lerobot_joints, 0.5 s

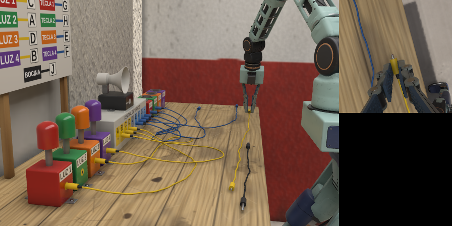R joints 67 41 0 98 -13 28 38, 230 -548 861, -1 -25 -97, -100 7 -1, 12. Torso joints 350. Base. Camera 348 1149 1205, 13 -97 -22, -99 -14 1
{"j1.pos": 67.2, "j2.pos": 41.2, "j3.pos": 0.3, "j4.pos": 97.7, "j5.pos": -13.3, "j6.pos": 28.3, "j7.pos": 38.0, "grip.pos": 9, "t1.pos": 349.8, "forward.pos": 0.0, "left.pos": 0.0, "turn_left.pos": 0.0}

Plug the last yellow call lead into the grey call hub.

{"j1.pos": 63.7, "j2.pos": 29.9, "j3.pos": 7.0, "j4.pos": 109.4, "j5.pos": -16.8, "j6.pos": 28.0, "j7.pos": 33.0, "grip.pos": 0, "t1.pos": 349.4, "forward.pos": 0.0, "left.pos": 0.0, "turn_left.pos": 0.0}
